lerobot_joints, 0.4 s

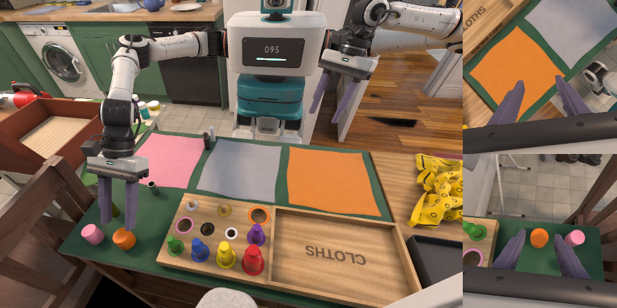R joints 102 36 -109 64 -95 54 35, 731 -299 86, 57 -2 -82, -3 -100 0, 56. L joints 122 65 -88 139 109 -85 42, 332 181 178, 28 -19 -94, -56 -83 0, 62. Torso joints 205. Base. Camera 913 45 553, -69 -19 -70, -22 97 -5
{"right_j1.pos": 102.2, "right_j2.pos": 36.0, "right_j3.pos": -109.3, "right_j4.pos": 64.4, "right_j5.pos": -94.9, "right_j6.pos": 53.6, "right_j7.pos": 35.2, "right_grip.pos": 44, "left_j1.pos": 122.3, "left_j2.pos": 64.6, "left_j3.pos": -87.8, "left_j4.pos": 138.7, "left_j5.pos": 109.4, "left_j6.pos": -85.0, "left_j7.pos": 42.3, "left_grip.pos": 48, "t1.pos": 204.7, "forward.pos": 0.0, "left.pos": 0.0, "turn_left.pos": 0.0}

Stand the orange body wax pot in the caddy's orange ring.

{"right_j1.pos": 97.3, "right_j2.pos": 33.2, "right_j3.pos": -109.2, "right_j4.pos": 58.6, "right_j5.pos": -95.5, "right_j6.pos": 49.6, "right_j7.pos": 33.7, "right_grip.pos": 44, "left_j1.pos": 122.3, "left_j2.pos": 64.6, "left_j3.pos": -87.8, "left_j4.pos": 138.7, "left_j5.pos": 109.4, "left_j6.pos": -85.0, "left_j7.pos": 42.2, "left_grip.pos": 48, "t1.pos": 204.8, "forward.pos": 0.0, "left.pos": -0.1, "turn_left.pos": 0.0}
